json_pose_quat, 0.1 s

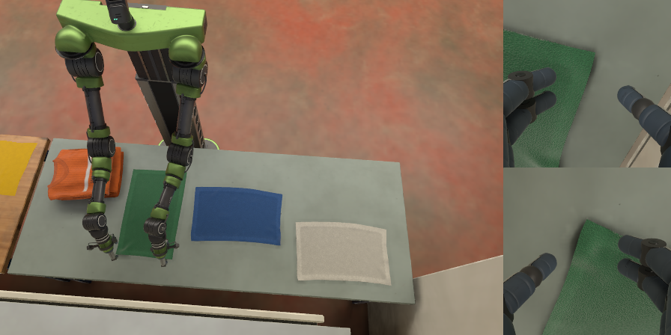R 747 -122 878, 6 0 -100, -89 -44 -5, 54, tips 0 -36 146, 12 35 147, -12 35 147. L 748 127 877, 5 0 -100, 98 20 5, 54, tips 0 36 146, 12 -35 147, -12 -35 147. Base. Camera 1009 542 2599, -40 -2 -91, -9 100 2
{"right": {"position": [0.747, -0.122, 0.878], "rotation": [0.014, -0.849, 0.527, -0.025], "gripper": 0.054, "thumb": [0.000, -0.036, 0.146], "index": [0.012, 0.035, 0.147], "middle": [-0.012, 0.035, 0.147]}, "left": {"position": [0.748, 0.127, 0.877], "rotation": [0.019, 0.634, 0.773, 0.017], "gripper": 0.054, "thumb": [0.000, 0.036, 0.146], "index": [0.012, -0.035, 0.147], "middle": [-0.012, -0.035, 0.147]}, "base": [0.000, 0.000, 0.000]}

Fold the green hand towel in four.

{"right": {"position": [0.743, -0.122, 0.885], "rotation": [0.013, -0.849, 0.527, -0.024], "gripper": 0.055, "thumb": [0.000, -0.037, 0.146], "index": [0.012, 0.036, 0.147]}, "left": {"position": [0.745, 0.128, 0.884], "gripper": 0.055, "thumb": [0.000, 0.037, 0.146], "index": [0.012, -0.036, 0.147], "middle": [-0.012, -0.036, 0.147]}}
